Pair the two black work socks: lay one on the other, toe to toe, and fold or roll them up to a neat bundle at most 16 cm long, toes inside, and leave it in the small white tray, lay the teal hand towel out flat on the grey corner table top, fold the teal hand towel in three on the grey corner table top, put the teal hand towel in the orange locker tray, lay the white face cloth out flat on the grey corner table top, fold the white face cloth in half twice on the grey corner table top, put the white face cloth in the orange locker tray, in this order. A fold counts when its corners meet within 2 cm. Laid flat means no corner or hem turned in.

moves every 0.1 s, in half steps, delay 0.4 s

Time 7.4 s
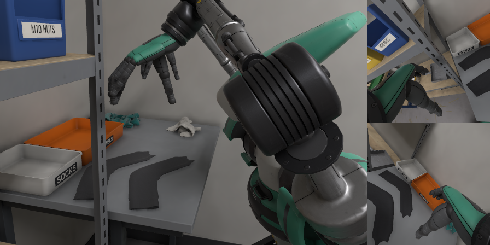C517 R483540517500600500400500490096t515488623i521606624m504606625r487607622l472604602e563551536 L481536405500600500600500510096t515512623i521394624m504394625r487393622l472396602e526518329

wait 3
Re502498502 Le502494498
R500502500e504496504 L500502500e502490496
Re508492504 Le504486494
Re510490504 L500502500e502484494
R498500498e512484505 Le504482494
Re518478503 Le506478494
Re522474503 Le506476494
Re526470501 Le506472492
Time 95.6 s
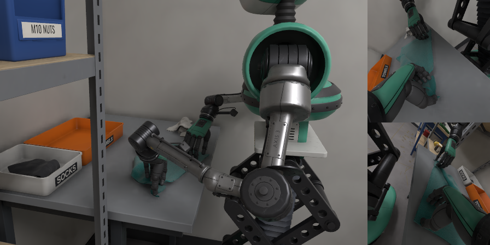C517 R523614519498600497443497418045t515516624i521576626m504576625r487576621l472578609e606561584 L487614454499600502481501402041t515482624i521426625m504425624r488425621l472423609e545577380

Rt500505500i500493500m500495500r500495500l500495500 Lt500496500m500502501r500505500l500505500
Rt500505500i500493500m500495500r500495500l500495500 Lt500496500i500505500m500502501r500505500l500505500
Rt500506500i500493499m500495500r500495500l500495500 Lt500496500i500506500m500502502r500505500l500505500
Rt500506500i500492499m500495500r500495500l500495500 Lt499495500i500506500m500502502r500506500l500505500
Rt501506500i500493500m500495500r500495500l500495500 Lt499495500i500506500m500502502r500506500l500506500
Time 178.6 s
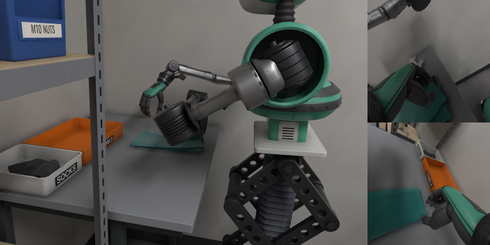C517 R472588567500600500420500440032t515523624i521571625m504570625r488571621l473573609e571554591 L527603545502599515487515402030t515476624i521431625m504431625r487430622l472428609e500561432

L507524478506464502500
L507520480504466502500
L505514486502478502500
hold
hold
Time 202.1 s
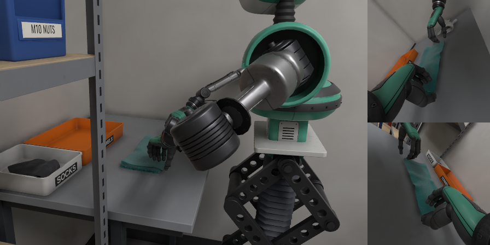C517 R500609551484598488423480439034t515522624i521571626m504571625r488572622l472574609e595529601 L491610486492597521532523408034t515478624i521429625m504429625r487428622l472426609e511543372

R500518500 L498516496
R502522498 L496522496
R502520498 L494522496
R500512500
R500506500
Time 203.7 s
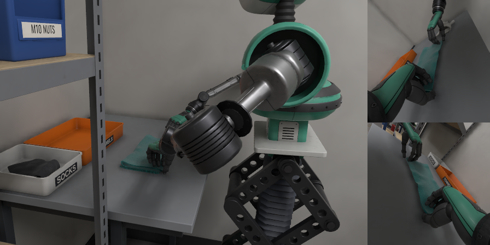C517 R500613550481597484425475439020t515529624i521563626m504565625r488563622l472566609e595534600 L490614486491596527531528409020t515471624i521436626m504435625r487435622l472434609e513546372

R492494494513500485500t500504500i500495500m500495500r500495500l500495500 L496494510488498495500t500495500i500506500m500505500r500506500l500505500
R492496496515500483500t500505500i500494500m500495500r500495500l500495500 L498494508486500495500t500495500i500506500m500505500r500506500l500505500
R494498498511500488500t500505500i500494499m500495500r500495500l500495500 L500496504490502496500t500495500i500507499m500505500r500506500l500505500
Rt500505500i500493498m500495500r500495500l500495500 Lt500495500i500507498m500505500r500506499l500505500
Rt500507499m500495500r500495500l500495500 Lt500495500m500505500r500506499l500505500
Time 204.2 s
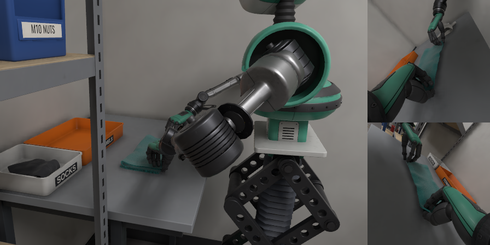C517 R499612549483597486424478439008t515534624i521555626m504558625r488556622l472559609e595535599 L490613488491596527531529409009t515466624i521444626m504441625r487443622l472441609e513547372

Rt500504499i500498500m500494500l500496500 Lt500493500m500506500l501504500
Rm500493499 Lt500492499m500506499
Rt501519494i498490496m500495497 Li499501500m500504499
Rt503533486i497482492m501493494 Lt502482493i498509496m500506496l500501500
Rt505542478i497476488m501490493 Lt504470485i497517492m501510494
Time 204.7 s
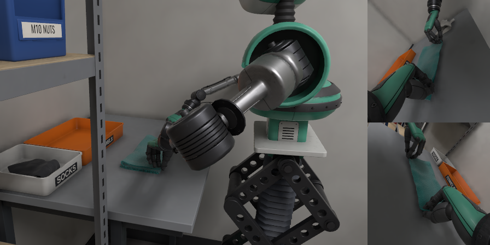C517 R498612549489599491423486438002t515535626i522550626m504553627r487548622l472551609e592537599 L489613488493597522531523408000t515461625i522451625m504447626r487452621l472449609e509545375

Lt506462478i497523488m501511493
Li496523489
Lt506469482i495521490m502510495
R496498498
R498502500
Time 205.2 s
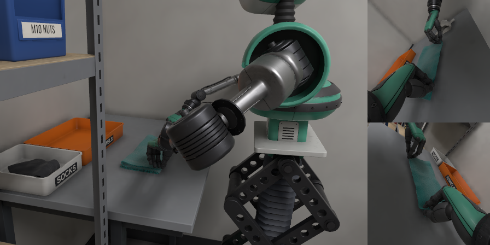C517 R499612549489599491423486438000t515539625i522552626m504553626r488547622l472549609e593537599 L489613488493597522531523408000t514451623i523451625m503451625r487453621l473451609e509545375

Lm501511494
hold
hold
hold
hold
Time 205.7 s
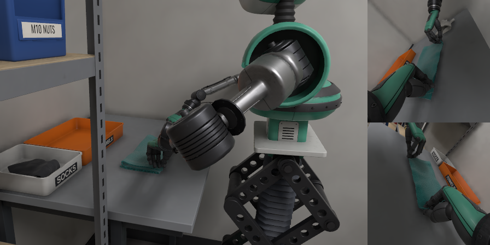C517 R498612549489599491423486438000t516540624i521552626m503552626r488547622l472549609e593537599 L489613488493597522531523408000t514448622i522453625m504451625r487453621l473451609e509545375

hold
hold
hold
hold
hold
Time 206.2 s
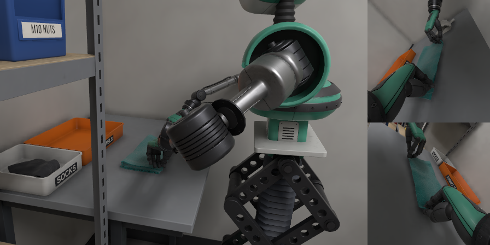C517 R499612549489599491423486437000t517540624i521551626m503551625r488546622l472549609e593537599 L489613488493597522531523408000t514448621i522453625m504451625r487453621l473451609e509545375

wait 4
R498488500502500498500 L498488502492500498500
R496478500504500494500 L496478504484500493500
R494472500504500492500 L496470506478500493500
R494474502504500494500 L496474504478500493500
R496482502504500496500 L498482502486500495500
R500492500
L500498500t500509502i499497501m500499500r500496500l500496500
Li500497501m499499500
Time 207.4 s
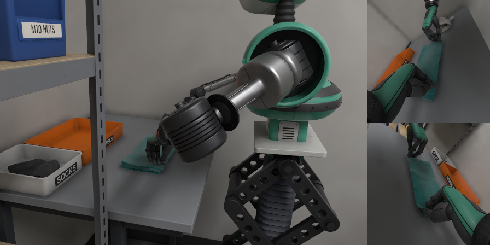C517 R498608549493600494423491437000t517540624i521551626m503552625r488546622l472549609e592536600 L489609488496599511532511406000t514448621i522453625m504451625r487453621l473451609e504541379

Lt499508502m499499501
Lt500506501
Lt499506501i501498501
Lm500498501
Lt499505501i501498501
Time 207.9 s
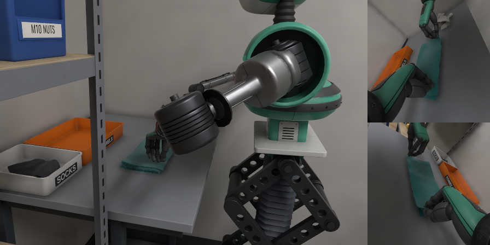C517 R498607550494600495423493437000t517540624i521551626m503552625r488546622l472549609e591536600 L489607488498600507532507405000t514450621i522451625m504450625r487450621l473448609e503541379

Lt498504500i501498501m499498501
Li502497501
R498500498 L500500502498504500500l500499500
R492502490 L498500506494516498500t497509501i502493502m499494501r500496501l500496500
R489504481 L496500508492528498500t497516502i502488503m499490502r500492501l500494500
R489508481 L494502510492530498500t497518502i501487503m499489502r500492500l500494500
R491512484 L496506508492524498500t500511501i500489502m500491500r500493500l500493500
R492516490 L498510504t501504501i499495500
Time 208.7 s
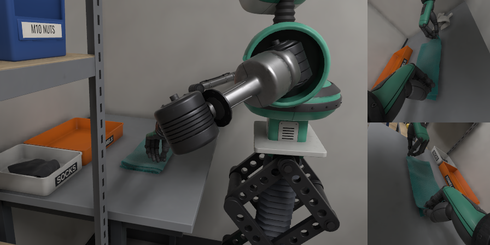C517 R498607549494600495423493437000t517540624i521551626m503552625r488546622l472549609e591536600 L489608489498600506531507405000t513452620i524452625m503451625r487449621l473447609e503541380

R494518494 L500516500498504500500t502501501i498498499m501498499
R498520496 L500518500t502499501i499499499m501500500
R498518496 L500516500i499497499m501501500l500499500
Lt501499501i499496499
R500506498 Lt501499501i499496499
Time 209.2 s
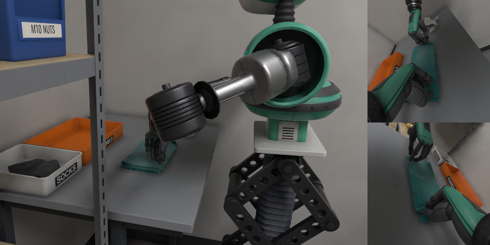C517 R495609546494600495423493437000t517540624i521551626m503552625r488546622l472549609e589543598 L487609490500600500512500401017t511470622i525438629m502438626r487439622l473438609e498537385

hold
Li500500498m501500499
Lt501499500i499501498
L500500498i499501499
L498500496
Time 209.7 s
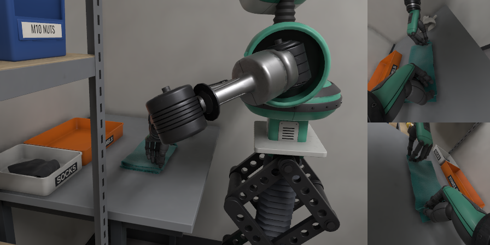C517 R494612545494600496423492437000t517540624i521551626m503551625r488546622l472549609e589545597 L488612490500600500512500401015t513469624i522439627m503438626r487438622l473436609e498539386

R502506500 L496502492
L495502488e500490494
L493500486
L493498488
L494500490
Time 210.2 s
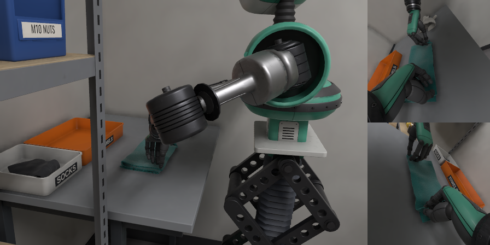C517 R494612545494600496423492437000t517540624i521551626m503551625r488546622l472549609e589545597 L488612490500600500512500401014t514468624i521439625m504438625r487438622l473436609e498539385

L496500494
hold
hold
R500492496
R500480492
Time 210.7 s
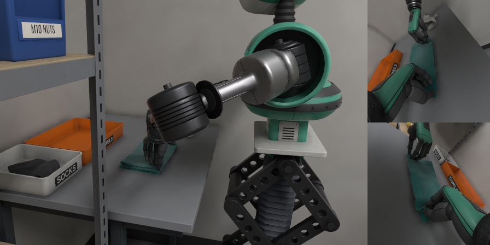C517 R494612545494600496423492437000t517540624i521551626m503551625r488546622l472549609e589545597 L486612487500600500512500401014t514468624i521439625m504438625r487438622l473436609e499537383

R499486484
R497500478
R499516482 L500500498
R500520492
R500514498 L500502496
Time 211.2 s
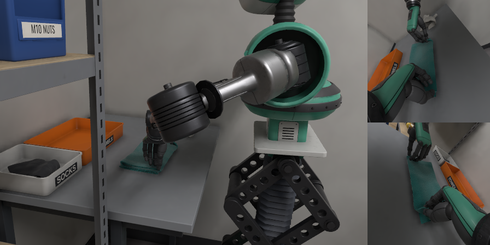C517 R494610543494600496423493437000t517540624i521551626m503551625r488546622l472549609e588545597 L486612486500600500512500401014t514468624i521439625m504438625r487438622l473436609e499537383

L498502494
L496500490
L495500488m500501500
L495500488
L495500488
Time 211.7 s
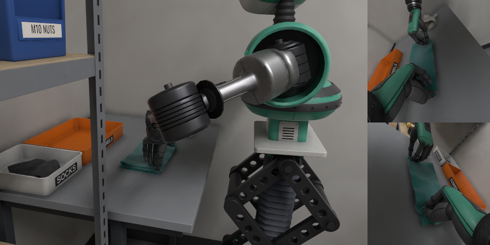C517 R494612541494600495423492437000t517540624i521551626m503551625r488546622l472549609e588548596 L486612486500600500512500401014t514468624i521439625m504438625r487438622l473436609e499537383

L496500492
hold
hold
R504494506 L498484500
R505484512 L498466500
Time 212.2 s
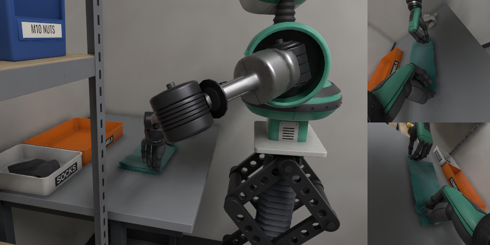C517 R494612541494600495423492437000t517540624i521551626m503551625r488546622l472549609e588548596 L485612483500600500512500401014t514468624i521439625m504438625r487438622l473436609e500536381

R509486520 L500450500
R511494525 L502450500
R509500516 L500466500
L500486500
R500500500 L500498500
hold
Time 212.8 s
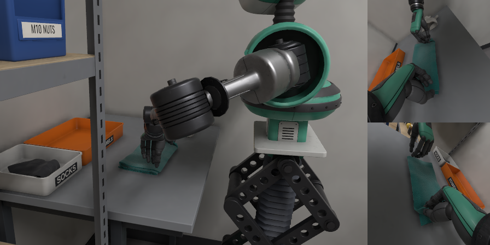C517 R495610544494600495423493437000t517540624i521551626m503551625r488546622l472549609e589543597 L484605483500600500512500401013t514468624i521439625m504439625r487438622l473436609e501533378

Rt504537480r500501500 Lt501504500i500496500m500496500r500496500l500497500
R502500502t502526488i498485493m501496497r499506500l499505501 L500498500502496500500t501508500i500492500m500492500r500492500l500492500
R504500502t499502497i500505500m501508499r499517502l498512501 L500498500502490500500
R504498502t499486500i500516500m500515500r500518500l499519501 L500496500504486500500
R502498502t499483500i501517499m500514500r501512499l501517499 L500498500504484500500
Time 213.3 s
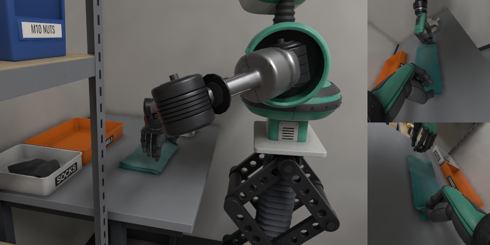C517 R496610545494600495423493437000t517540624i521551626m503551625r488546622l472549609e590542598 L484602483500600500512500401013t514468624i521439625m504439625r487438622l473436609e501532378

R502498502t499484501i500514499m500511500r501508499l502509499 L500498498502484500500
R504500502t500494500i500505499m500504500r500505500l501504499 L500498498502484502500
L500496500504486502500
R502498502t500501500i500499500 L500498500504486502500
R502498502 L500498500502486500500
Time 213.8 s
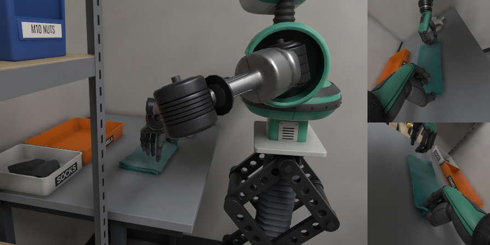C517 R497610546494600495423493437025t515527624i521567625m504567625r488565622l472569610e590541598 L484602483500600503522503402029t515475624i521431625m504431625r487430622l473428609e502533377

R502496502 L500496498502484500500
R502486500 L498494500504476502500
R500472500 L494490500506468504500
R498464502 L492490500506464504500e506512498
R496464506500502500500 L490490500506464504500
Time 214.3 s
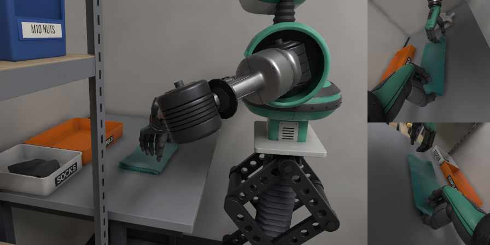C517 R497610546494600495423493437030t515524624i521570625m504569625r487570622l472572609e590540598 L484601483498600505533505406029t515475624i521431625m504431625r487430622l473428609e504534376

R496474506498516502500 L494492502506468504500
R496484508498528504500 L496496500506472504500
R496490506498536506500 L496498500504474506500
R494490508498538506500 L496498498504474506500
R494492508498538506500 L496498500504474504500
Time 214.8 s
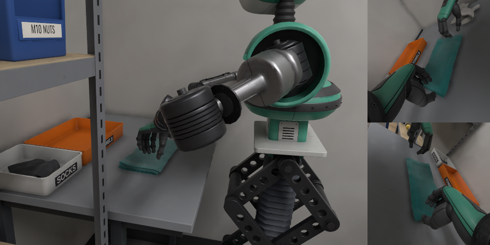C517 R497603547494600496422492438030t515524624i521570625m504569625r487570622l472572609e591535600 L482599483494599508558510420029t515475624i521431625m504431625r487430622l473428609e506538375

R492492508498538506500 L496500500504474504500
R492494508498538506500 L498502500504474504500
R492492508498538506500 L496500498504474506500
R492492510498538506500 L496500500504474506500
R494494508498536506500 L498500500504476504500
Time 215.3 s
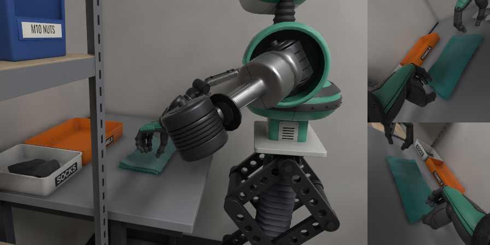C517 R495601549489599496408488462030t515524624i521570625m504569625r487570622l472572609e593532600 L481598483489599510574515434029t515475624i521431625m504431625r487430622l473428609e507542376

R496496506500524504500 L498500500502484502500
L500500498500494502500
hold
hold
R478506497499508488500
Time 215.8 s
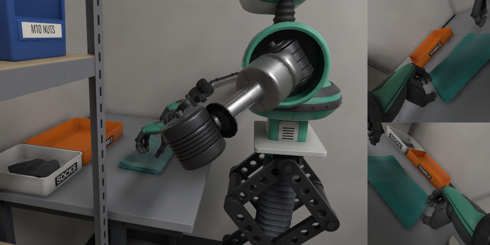C517 R493599551483599498402483494030t515524624i521569625m504569625r487570622l472572609e595537599 L480599483483598511586520453029t515475624i521431625m504431625r487430622l473428609e506548380

R456514492497518478500
R445516483495520472500
R445516481497520472500
R447514484497520472500
R451516486497518474500
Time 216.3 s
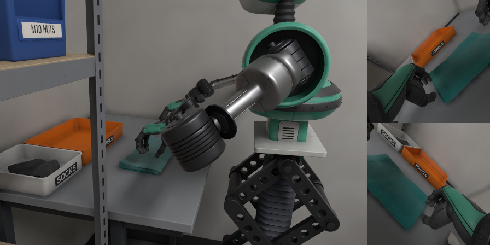C517 R492599551484599500401484501030t515524624i521569625m504569625r487570622l472572609e594542597 L480599483481598510587521455029t515475624i521431625m504431625r487430622l473428609e506549381

R464520488499514482500
R478526493500508490500
R490530498500504496500
R498528500
R502520500
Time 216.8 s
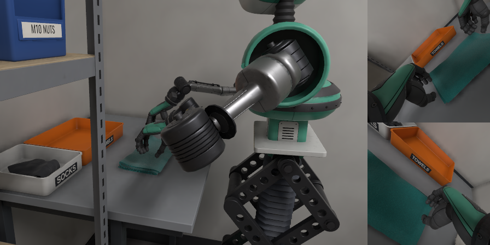C517 R479603548509600497402509518030t515524624i521569625m504569625r487570622l472572609e573563585 L480599483481598510587521455029t515475624i521431625m504431625r487430622l473428609e506549381

hold
hold
hold
hold
R500500502
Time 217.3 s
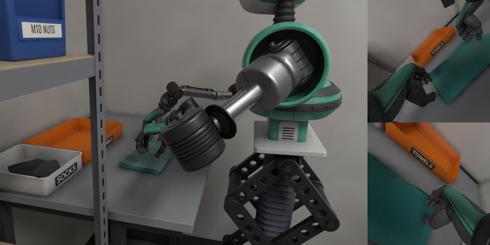C517 R476610547513599497403514522030t515524624i521569625m504569625r487570622l472572609e569566581 L480599483481598510587521455029t515475624i521431625m504431625r487430622l473428609e506549381

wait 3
R496500502m500501501
R490500504
R486500503
R486502503
R486500501
